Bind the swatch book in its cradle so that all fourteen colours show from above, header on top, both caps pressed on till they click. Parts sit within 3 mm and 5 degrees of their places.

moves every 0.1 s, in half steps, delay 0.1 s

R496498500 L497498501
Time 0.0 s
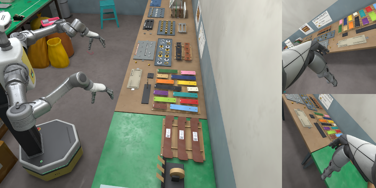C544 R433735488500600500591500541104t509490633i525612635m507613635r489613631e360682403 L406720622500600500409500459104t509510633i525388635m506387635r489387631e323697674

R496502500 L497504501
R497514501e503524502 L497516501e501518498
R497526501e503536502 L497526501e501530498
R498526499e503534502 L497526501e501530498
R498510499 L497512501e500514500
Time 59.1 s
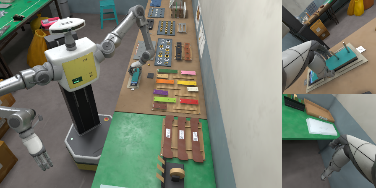C544 R374740386500600500562500422104t509490633i525612635m507613635r489613631e273688435 L484777611500600500599500489055t513486634i526415635m507414636r489454561e487658646

L522420507500516500500t499504500r500501506
L549418512500532500500r500501506e464486513
L579444516502548501500r500501505e504506500
L598474521502560501500i500499500r500501504
L607492522500566500500
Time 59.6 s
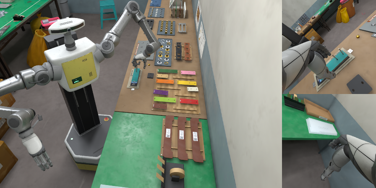C544 R374740386500600500562500422104t509490633i525612635m507613635r489613631e273688435 L499761614499600500590500457065t512490634i526409635m507409636r489456570e482655647

L608498523501568498500
L606500523502568497500
L606502523501568498500
L606504523501568498500
L606510523502568497500
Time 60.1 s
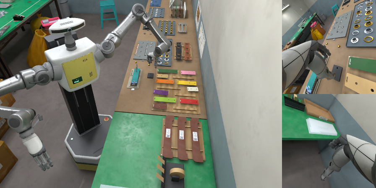C544 R374740386500600500562500422104t509490633i525612635m507613635r489613631e273688435 L528761620499600499548500412065t512490634i526408635m507409636r489456571e492659642

L606518523502568497500e526518488
L604528522501566498500
L592548519499558497500
L574566518500548496500
L544564509500530496500
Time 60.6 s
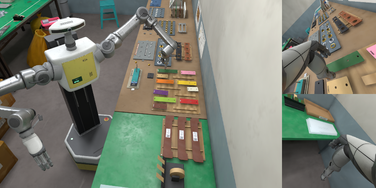C544 R374740386500600500562500422104t509490633i525612635m507613635r489613631e273688435 L553772626499600500495500400065t512490634i526408635m507409636r489456571e501664637

L517552503
L503528502499504497500
L499510502
hold
hold
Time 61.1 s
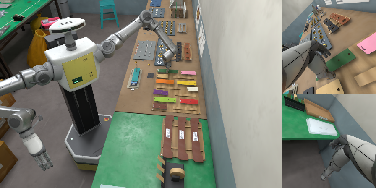C544 R374740386500600500562500422104t509490633i525612635m507613635r489613631e273688435 L556780626500600500489500401065t512490634i526408635m507409636r489456571e505666634

hold
L500516500t500499500i500502500m500502500
L502528501t501495500i500505500m500506500
L502522501t501492500i500508500m500509500
L499506502t502490500i500510500m500506500
Lt501496500i500505500m500506500
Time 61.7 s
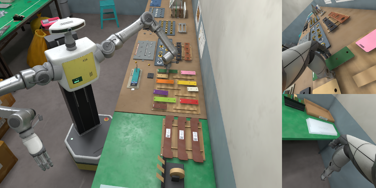C544 R374740386500600500562500422104t509490633i525612635m507613635r489613631e273688435 L556784626500600500489500401053t513484634i526415635m507415636r489456571e507668632

Lt501497500i500505500m500505500
Lt500496499i500502499m500502499
Lt501490498i499504499m499503498r500500497
L497494501t501485497i499505499m499505498
L497484501t501486498r500500497
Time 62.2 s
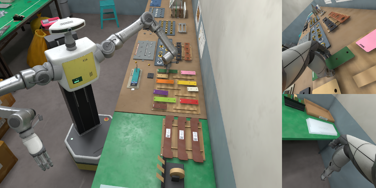C544 R374740386500600500562500422104t509490633i525612635m507613635r489613631e273688435 L556784626500600500489500401046t513481634i526419635m507418635r489456569e507668632

L497462501t501486498i499508499m500508499r500500497
L491438499500496500500t500487498r500500497
L470414495500482500500t500487498r500500497
L445404489500468500500t500486498m500507498r500499497
L421422484500454500500t500486498i500507499r500499497e456480529
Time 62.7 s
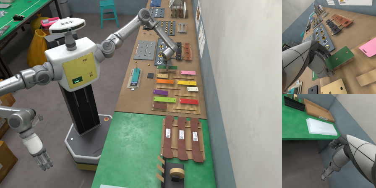C544 R374740386500600500562500422104t509490633i525612635m507613635r489613631e273688435 L552769625500600500498500400045t513481634i525419635m507419636r489456565e498661639

L406448481499442502500t500486498r500499497e467492522
L401470481499438502500t500486498r500499498
L398480481501436503500t500486497
L398488481501436503500t500486497r500499499
L397492480498436503500t500486498
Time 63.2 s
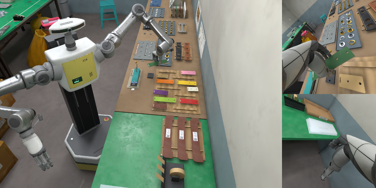C544 R374740386500600500562500422104t509490633i525612635m507613635r489613631e273688435 L527758620501600500549500413045t513481634i526419635m507419635r489454561e489658644

L396496482498438503500t500486498e467492519
L398498481499438502500t500486498e464492520
L398502481499436502500t500486498e461490518
L398504481498436503500t500486498e453484518
L405508483498442503500t500486498e454488516
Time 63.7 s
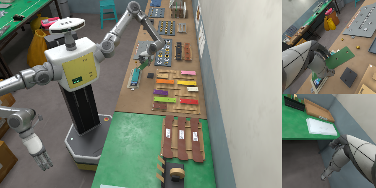C544 R374740386500600500562500422104t509490633i525612635m507613635r489613631e273688435 L503757616501600501586499449046t513481634i526419635m507419635r489454560e481655648

L419514487499450502500t500486498
L441520489499464502500t500486498
L462524493499476502500t500486498
L482518498t500486498
L493506500497496501500t500486498
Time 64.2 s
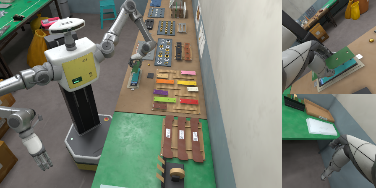C544 R374740386500600500562500422104t509490633i525612635m507613635r489613631e273688435 L484762612500600501599500487046t513481634i526419635m507419635r489454560e473653651

L496500502t500486497
Lt500486497
Lt500486498
Lt500486498
L500502500t499486498
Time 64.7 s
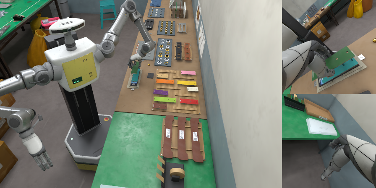C544 R374740386500600500562500422104t509490633i525612635m507613635r489613631e273688435 L484762612500600500599500488046t513481634i526419635m507419635r489454560e473653651

L500510500500498500500t499486498
L501516503500496500500t499486498
L501516503t499486498
L501514503t499486498
L499514502t499486498
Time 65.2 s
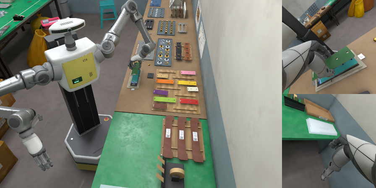C544 R374740386500600500562500422104t509490633i525612635m507613635r489613631e273688435 L484766612500600500599500490046t513481634i526419635m507419635r489454560e476654650

L499518502t499486497
L499530502t499485497
L500542500t499486498e537522490
L500548500t499486498e543526487
L499546502t499486498e539522487
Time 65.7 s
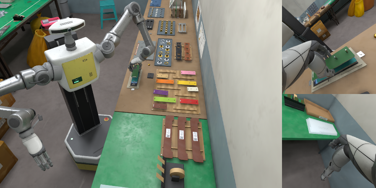C544 R374740386500600500562500422104t509490633i525612635m507613635r489613631e273688435 L484774612500600500599500490046t513481634i526419635m507419635r489454560e484658647

L499530502t499486498
L497512501t499486498
L497502501t499486498
Lt499486497
Lt499486497
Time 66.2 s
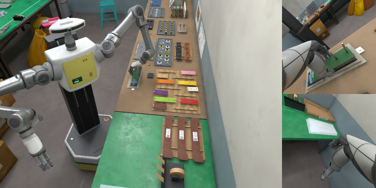C544 R374740386500600500562500422104t509490633i525612635m507613635r489613631e273688435 L484780612500600500599500490045t513481634i526420635m507419635r489454560e488660646

Lt499486497
Lt499489499i499505500m500505499
L499502502t500496500i500502500m500502500
Lt500501500i500499500m500499500
L499500502
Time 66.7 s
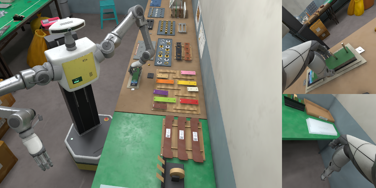C544 R374740386500600500562500422104t509490633i525612635m507613635r489613631e273688435 L484780612500600500599500490047t513482634i526419636m507419635r489454560e488660646

L499498502i500499500m500499500
L499494502t500501500i500499500m500499500
L499486502t500503500i500497500m500497500
L501462498500502500500t499506500i500493500m500493500r500501503
L507440488500506500500t499507500i500492500m500492500r500502506
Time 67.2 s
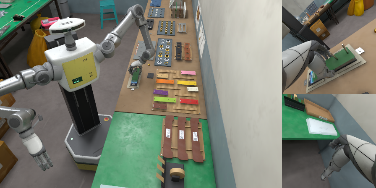C544 R374740386500600500562500422104t509490633i525612635m507613635r489613631e273688435 L485776612500600500599500489055t513486634i526414635m507414635r489454561e485658647

L529432457500524500500t499504500r500503507
L555434423500544500500r500501506
L574454400502558501500r500500505
L582474391502564501500r500500503
L583486389500566500500
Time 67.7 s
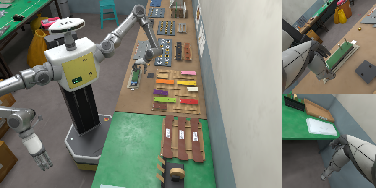C544 R374740386500600500562500422104t509490633i525612635m507613635r489613631e273688435 L499762592499600500587501450065t512490634i526409635m507409635r489456571e499663639

L581492388498566499500
L580496387499566497500
L581500385499566497500e586540381
L583506386499566497500
L583508386499566497500
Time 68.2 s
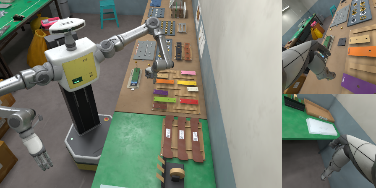C544 R374740386500600500562500422104t509490633i525612635m507613635r489613631e273688435 L522762562499600500543500410065t512490634i526409635m507409635r489457571e522674611

L581518388499566497500
L578530393499562497500
L567548407499554497500e527530397
L553562427499544497500
L529562457498528496500
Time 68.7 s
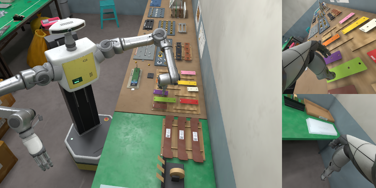C544 R374741386500600500562500422104t509490633i525612635m507613635r489613631e273687435 L541772536499600501493501400065t512490634i526409635m507409635r489457571e531683583

L511552483
L502530497498504499500
L502512501
hold
hold
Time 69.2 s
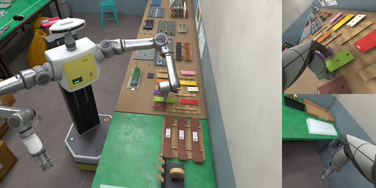C544 R374740386500600500562500422104t509490633i525612635m507613635r489613631e273687435 L543780534500600500487500401065t512490634i526409635m507409635r489457571e532687580

hold
L499514502t501496500i500504500m500504500
L501528503t501492500i500507500m500507500
L502522501t502490500i500510500m500510500
Lt501491500i500505500m500505500
Lt500497500i500505500m500505500
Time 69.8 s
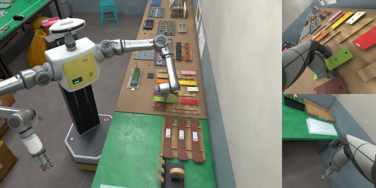C544 R374740386500600500562500422104t509490633i525612635m507613635r489613631e273687435 L543784533500600500487500401048t513482634i526417635m507417635r489457571e532689578

Lt500499500i499502500m500502500
Lt500493499i499504499m500504499r500500498
Lt501486498i499506499m499505498r500500497
L499494502t501486498m499506498r500500497
L498484503t501485498i500508499m500507498r500500497
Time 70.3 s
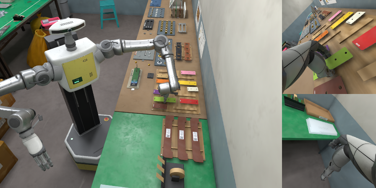C544 R374740386500600500562500422104t509490633i525612635m507613635r489613631e273687435 L543784534500600500487500401046t513480634i525419635m507419635r489457568e532689579

L497460505t501486498r500500497
L492434509500496500500t501486498r500500497
L475414532500482500500t501486498r500499497
L456408560500466500500t501485498r500499497
L437426586500452500500t501485498i499507499r500499497
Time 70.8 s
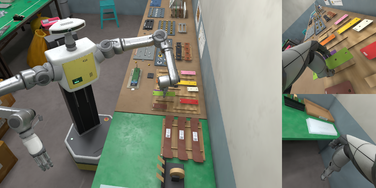C544 R374741386500600500563500422104t509490633i525612635m507613635r489613631e273687435 L538766540500600500500500400045t513481634i526419635m507419635r489456563e530680590

L428450601500444500500t501485498r500499498e470464594
L422470609501438503500t501485498r500499498
L420480610501436503500t500486498r500499499
L417488614501436503500t500486497r500499499
L416492612501436503500t500485497
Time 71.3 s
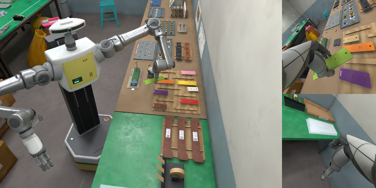C544 R374740386500600500562500422104t509490633i525612635m507613635r489613631e273687435 L517758568501600499553499415045t513480634i526419635m507419635r489454560e517671619

L416496612501436503500t500485497
L416498612501436503500t500486498
L419502612501436503500t500486498e384458595
L419504612501436503500t500486498e374460584
L422508602501440503500t500485498e378462568
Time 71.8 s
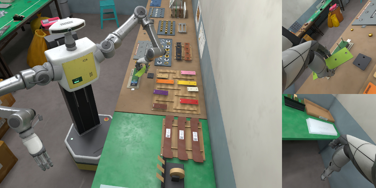C544 R374740386500600500562500422104t509490633i525612635m507613635r489613631e273688435 L498758595501600500588499453046t513480634i526419635m507419635r489454560e495662641

L432512590501448503500t500485498m499507499e393464547
L453520565500464500500t500485497e426478527
L470522540500478500500t500485497
L486516519501490503500t500485497
L495506508501496503500t500486497
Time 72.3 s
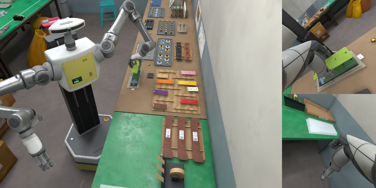C544 R374740386500600500562500422104t509490633i525612635m507613635r489613631e273688435 L484762613500600500599500488045t514480634i526419635m507419636r489454560e471655653

Lt500486497
Lt500486498
Lt500486498
Lt500486498
L499502502t500485498
L501510503t500485498
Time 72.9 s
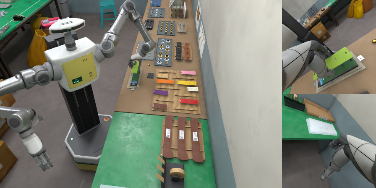C544 R374740386500600500562500422104t509490633i525612635m507613635r489613631e273688435 L484763613499600500599500488046t513480634i526419635m507419636r489454560e472655653

L501518503t500485497
L501518503t500485497
L501514503t500485497
L499512502t500486498
L497516501t500486498
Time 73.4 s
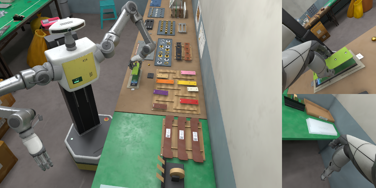C544 R374740386500600500562500422104t509490633i525612635m507613635r489613631e273688435 L484767613499600500599501488045t514480634i526419635m507419636r489454560e475656652

L497528501t500486498
L499540502t500485497
L501544503t499485497m500507498
L499540502t499485497e542508479
L497526501t499486498
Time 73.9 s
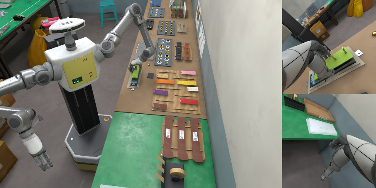C544 R374740386500600500562500422104t509490633i525612635m507613635r489613631e273688435 L484777613499600500599501488045t514480634i526419635m507419635r489454560e485659647

L497512501t499486498
Lt499486497
L499500502t499485497
Lt499485497
Lt499485498
Lt499489498i499505499m500505499
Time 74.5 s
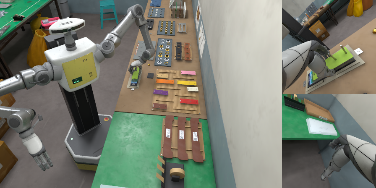C544 R374740386500600500562500422104t509490633i525612635m507613635r489613631e273688435 L484779613499600500599500488045t514480634i526419635m507419635r489454560e487659646

L499502502t500496500i500502500m500502500
Lt500501500i500499500m500499500
hold
L499498502i500499500m500499500
L499494502t500501500i500499500m500499500
L499486502t500503500i500497500m500497500
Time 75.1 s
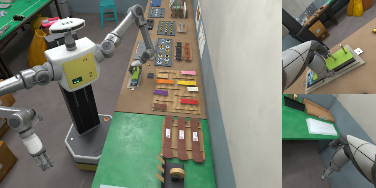C544 R374740386500600500562500422104t509490633i525612635m507613635r489613631e273688435 L484779613500600500599500488049t513482634i526417635m507417636r489454560e486659646

L499462502t499506500i500493500m500493500r500501503
L506436499500502500500t499507500i500492500m500492500r500502506
L538426488500516500500r500503507
L578434478500534500500r500501506
L612456468500546500500r500500505e556524478
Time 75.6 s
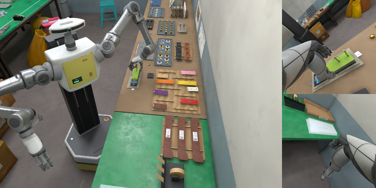C544 R373740386500600500562500422104t509490633i525612635m507613635r489613631e273688435 L490765612500600500598500480065t512490634i526409635m507409636r489457567e481655648

L630480465501554498500e582536464
L636492463501558498500r500500502e592540451
L638496461501558498500
L635498461501558498500
L635500461501558498500
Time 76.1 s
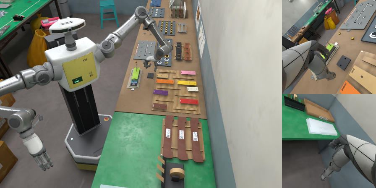C544 R374740386500600500562500422104t509490633i525612635m507613635r489613631e273688435 L525761602499600500576501435066t512490634i526409635m507408636r489456571e503665636

L635502461499558497500
L636504460500558496500
L638506461500558496500
L635510461500558496500
L634518463500558496500
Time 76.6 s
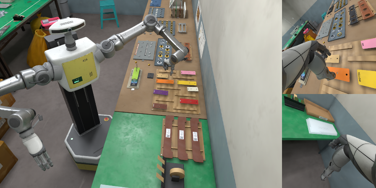C544 R374740386500600500562500422104t509490633i525612635m507613635r489613631e273687435 L561762592498600499533500406066t512490634i526409635m507408636r489456571e518674619

L629528463500556496500e544532426
L613546467500550496500
L591558474500542496500
L554560484500526496500
L523550493500512496500
